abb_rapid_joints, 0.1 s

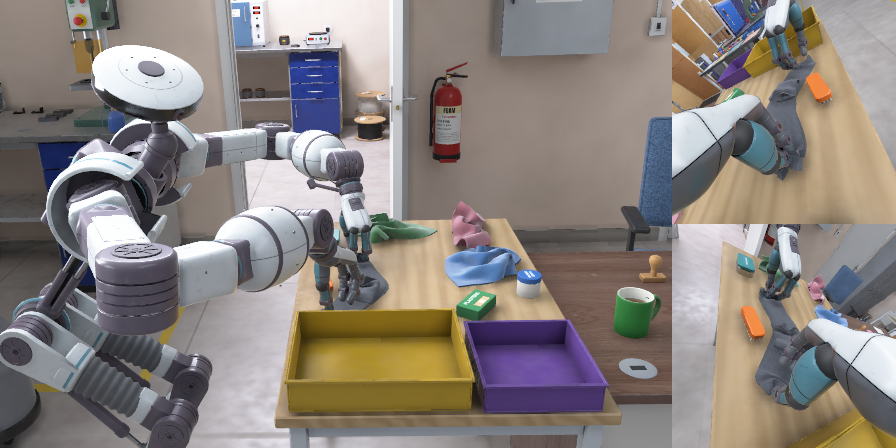R joints 142 68 -111 133 82 -45 13, 579 -158 42, 1 0 -100, 57 82 0, 40, tips 21 28 153, 30 89 155, 6 88 154. L joints 111 60 -78 123 88 -57 -8, 622 119 22, 0 0 -100, -37 93 0, 0, tips 19 -46 153, 32 -61 154, 6 -64 154. Torso joints 279. Base. Camera 621 -1490 757, -3 93 -37, 100 2 -3
T_ROB_R: MoveAbsJ [141.8,67.9,-111.0,133.0,81.6,-44.8,13.0], vmax, fine, tool0;
T_ROB_R: g_MoveTo 40.0;
T_ROB_R: Set_thumb [21.4,27.9,153.0];
T_ROB_R: Set_index [30.0,88.6,154.8];
T_ROB_R: Set_middle [5.7,88.1,154.1];
T_ROB_L: MoveAbsJ [111.0,59.9,-77.7,123.0,87.9,-56.6,-7.6], vmax, fine, tool0;
T_ROB_L: g_MoveTo 0.0;
T_ROB_L: Set_thumb [19.0,-46.1,153.3];
T_ROB_L: Set_index [32.3,-60.9,154.3];
T_ROB_L: Set_middle [6.1,-63.6,153.5];
Set_torso [279.1];
Set_base [0.0,0.0,0.0];

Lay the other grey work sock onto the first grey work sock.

T_ROB_R: MoveAbsJ [140.5,68.2,-111.4,133.2,79.6,-44.1,13.8], vmax, fine, tool0;
T_ROB_R: g_MoveTo 40.2;
T_ROB_R: Set_thumb [21.5,27.7,153.8];
T_ROB_R: Set_index [30.0,88.6,154.7];
T_ROB_R: Set_middle [5.7,87.6,154.9];
T_ROB_L: MoveAbsJ [110.8,59.8,-77.8,122.9,87.7,-56.5,-7.7], vmax, fine, tool0;
T_ROB_L: Set_thumb [24.3,-75.3,141.0];
T_ROB_L: Set_index [28.5,-43.9,146.3];
T_ROB_L: Set_middle [6.7,-56.5,149.6];
